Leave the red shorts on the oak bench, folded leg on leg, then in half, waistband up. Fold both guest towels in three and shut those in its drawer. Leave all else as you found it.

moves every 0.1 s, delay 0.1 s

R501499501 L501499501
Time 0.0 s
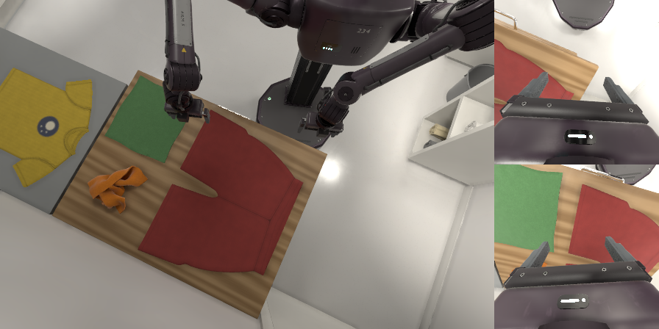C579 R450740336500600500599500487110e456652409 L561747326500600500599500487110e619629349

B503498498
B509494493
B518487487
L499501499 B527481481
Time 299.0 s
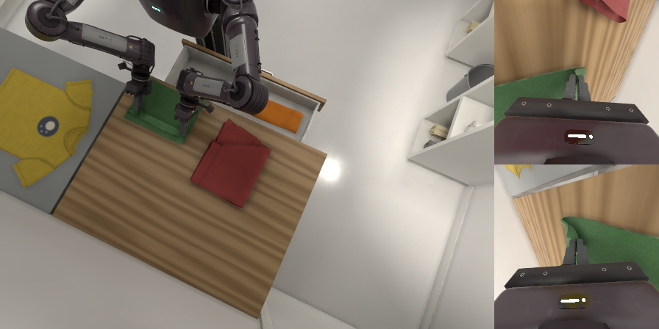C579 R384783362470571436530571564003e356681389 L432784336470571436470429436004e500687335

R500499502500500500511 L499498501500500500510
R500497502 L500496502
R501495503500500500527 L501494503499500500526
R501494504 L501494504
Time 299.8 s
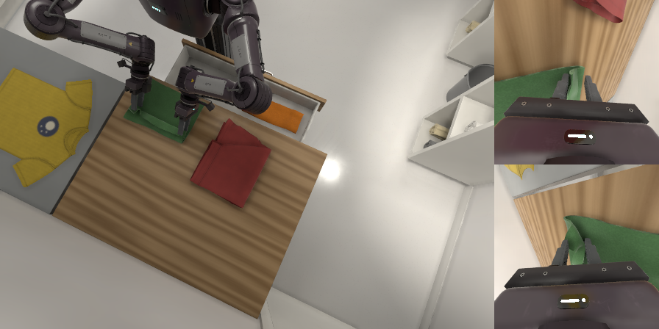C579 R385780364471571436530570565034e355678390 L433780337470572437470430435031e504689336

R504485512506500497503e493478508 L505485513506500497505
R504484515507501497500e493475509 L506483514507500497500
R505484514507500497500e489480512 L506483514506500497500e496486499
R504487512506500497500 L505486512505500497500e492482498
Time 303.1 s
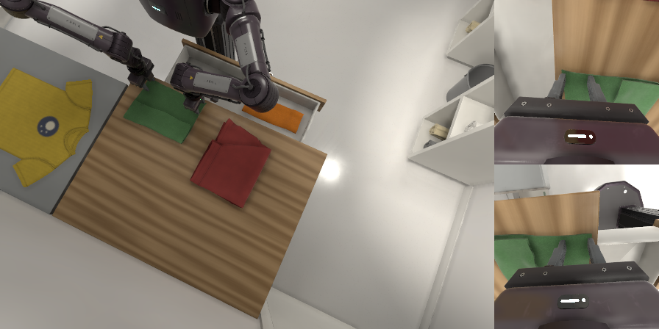C579 R394788393500600500542500591042e334678406 L449788367500600499458499409042e507687336

L501502501500500500500
hold
hold
R500502501500500500497
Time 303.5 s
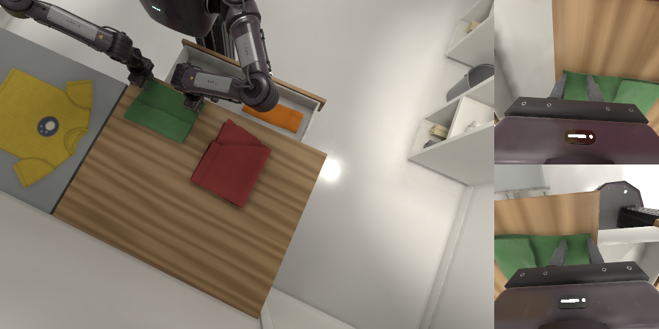C579 R394788393500600500542500591038e334678406 L449788367500600500458499409037e508687336

hold
hold
R500502501500501500497 L501502501500500500495
L500502500
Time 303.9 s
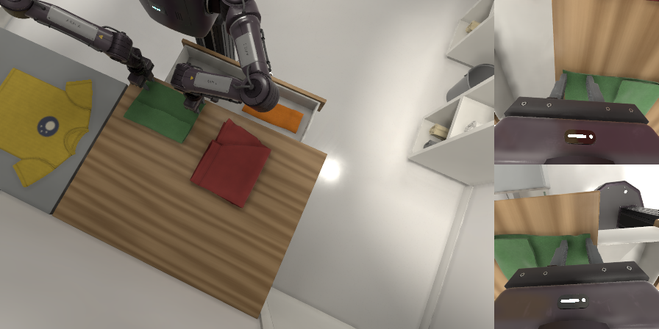C579 R394788393500600499542501591033e334678406 L449788367499600500458499409033e508687336

R499502499501500500495 L500502499500500499494
L499502498
R498502498500500500495 L499502498500500500495
R498502497 L499502497
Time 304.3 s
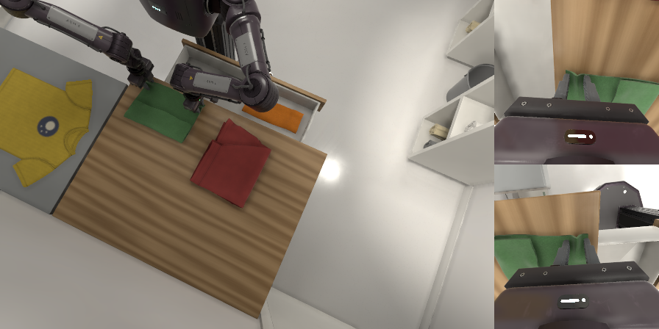C579 R394788392500600500542500591023e334678406 L448788366500600500458500409022e508687336

R498502497500500500495 L499502497500500500495
R498502497 L499502496
R498502497500501500491 L499502497500500500491
R498502497500501500491 L499502497500500500491
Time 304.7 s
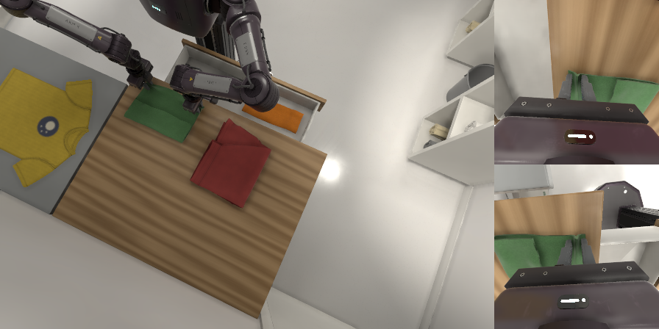C579 R393788391500600500542500591011e333678406 L448788365500600500457500409011e508687336

R499502498500500500500 L499502497
R498502496 L498502495
R497502494 L498502494
hold
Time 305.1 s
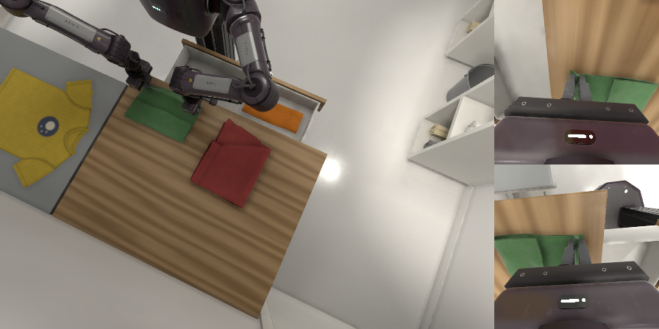C579 R393788390500600500542499591008e333678406 L447788364500600500457500410007e508687336

L499502498
hold
L500502499
R499501499 L500501498
R497496496503500499500 L498496496503499498500
R495491493507500497500 L496490493507499496495
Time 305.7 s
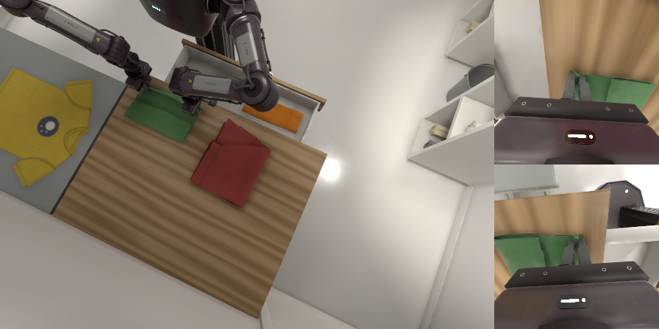C579 R392788389500600500542499591008e333678407 L447788363500600500457500410007e508687336

R493485489511500495495 L494485489511500495500
R491482487514500494500 L492482487514500494500e486488499
R490483485515500493500 L490482485515500493500e479486497
R489486483516500493500 L489485483515500492500e469484497
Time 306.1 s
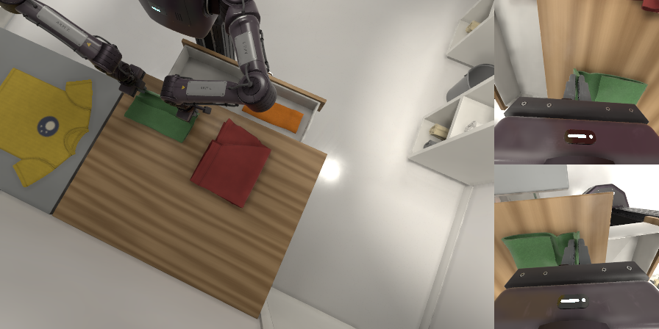C579 R388782383509598519541479589005e332674408 L444781357509598519459521411004e503681336

R488491482516500493500 L488491482516500492500e463490497
R488496482516500493500 L488497481516500493500e458496499
R489502482516500493500 L490502483516500493500e451499502
R490505482515500493500 L490505483515500493500e445502505
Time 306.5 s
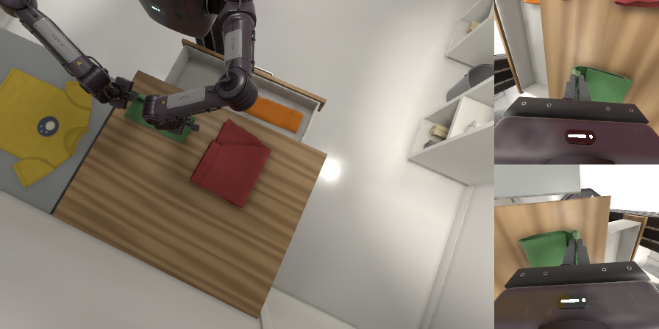C579 R383778375519589542537454581004e340676400 L439779348520589542463546420004e485678335

R491507484513500494500 L490507484513500494500e441507510
R492508486510500495500 L492508486510500495500e445510513
R494508490507500497500 L494508490507500497500e456511513
R496506493504500498500 L496506494504500499500
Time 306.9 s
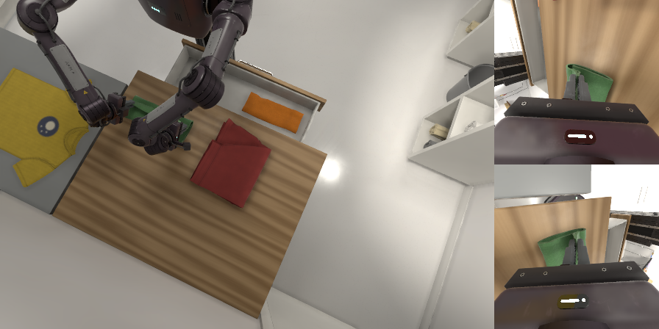C579 R379782367527578557532437570004e355682389 L434782341527577557468563430004e464681340

R499503498502500499500 L498502498502500499500
L500500501
hold
hold
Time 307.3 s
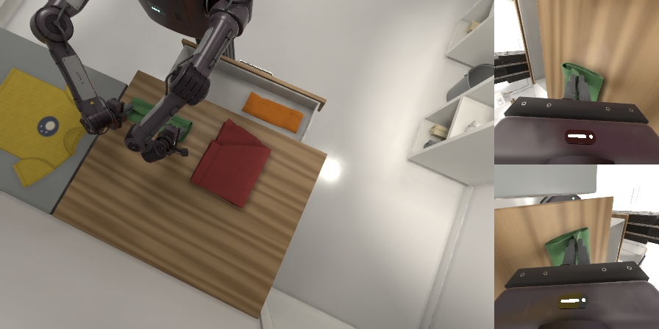C579 R378783365528576559532435569004e358684388 L433783339528575559468566432004e460683342

hold
hold
L502500502
L503500503
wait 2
